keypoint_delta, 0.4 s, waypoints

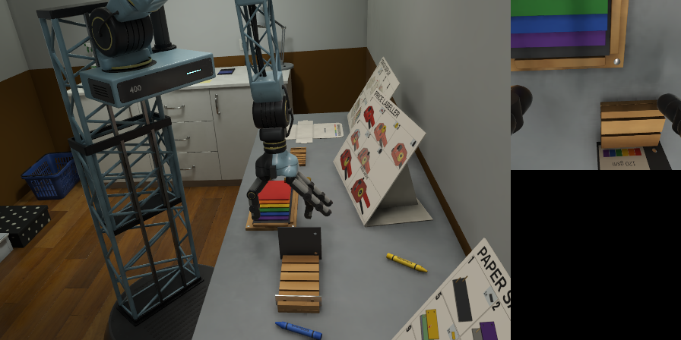R 14 634 1010, 2 99 -14, 98 -5 -19, 121, tips 0 -73 176, 30 125 157, 0 71 178, -30 124 158. Camera 704, -4 44 90, 100 9 0

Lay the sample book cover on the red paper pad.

R528512498477470416487477423t500500500i500500500m500500500r500500500
